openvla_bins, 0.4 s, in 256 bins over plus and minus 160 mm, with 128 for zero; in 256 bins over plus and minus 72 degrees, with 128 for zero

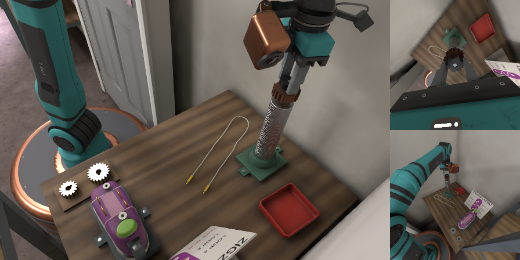R 191 -100 545, -1 66 76, 13 75 -65, 37. Camera 1373, 2 -65 -76

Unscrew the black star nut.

128 128 128 129 73 64 64
